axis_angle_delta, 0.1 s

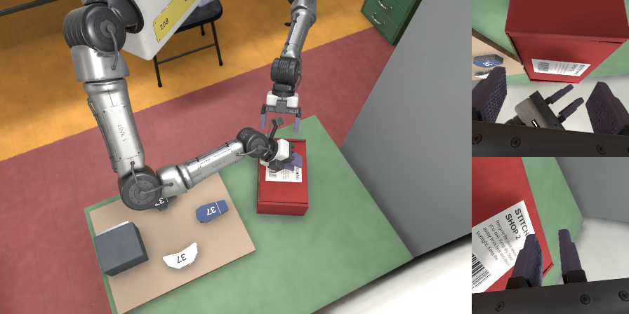R 528 -108 155, 72 31 -62, 57 25 79, 22. L 433 -16 171, 24 -54 -80, 95 32 7, 94. Base. Camera 591 -613 1108, -22 41 -89, 88 47 0

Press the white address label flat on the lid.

right position: -1.5 -0.6 2.4; rotation: 0.48 -0.88 0.02 0.8; gripper: 5.7
left position: 0.0 0.0 0.0; gripper: 9.4
base: 0.0 0.0 0.0
